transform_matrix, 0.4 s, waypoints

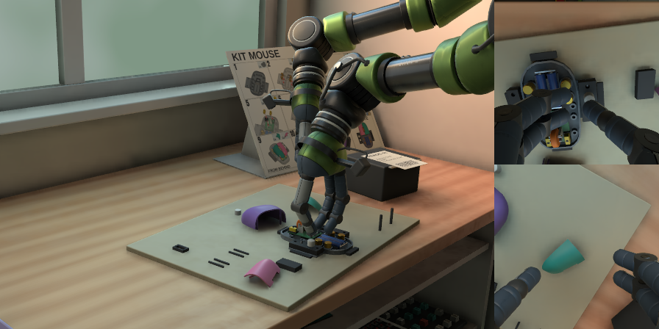R 532 -1 92, 0 0 -100, 52 -86 0, 71, tips 0 -44 146, 12 43 146, -12 43 147. L 384 181 56, 0 0 -100, 20 98 0, 11, tips 0 15 146, 12 -14 147, -12 -13 147. Base. Camera -137 1069 457, 58 -77 -29, -79 -61 3
right matrix: 0.856 0.517 0.005 0.532 0.517 -0.856 -0.001 -0.001 0.003 0.003 -1.000 0.092; gripper: 0.071; thumb: 0.000 -0.044 0.146; index: 0.012 0.043 0.146; middle: -0.012 0.043 0.147
left matrix: -0.979 0.204 0.003 0.384 0.204 0.979 -0.001 0.181 -0.003 -0.001 -1.000 0.056; gripper: 0.011; thumb: 0.000 0.015 0.146; index: 0.012 -0.014 0.147; middle: -0.012 -0.013 0.147
base: 0.000 0.000 0.000

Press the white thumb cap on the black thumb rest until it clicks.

right matrix: 0.856 0.517 0.005 0.531 0.517 -0.856 -0.001 -0.001 0.003 0.003 -1.000 0.092; thumb: 0.000 -0.044 0.145; index: 0.012 0.044 0.146; middle: -0.012 0.044 0.147
left matrix: -0.979 0.205 0.003 0.384 0.205 0.979 -0.001 0.181 -0.003 0.000 -1.000 0.042; thumb: 0.000 0.014 0.146; middle: -0.012 -0.014 0.147
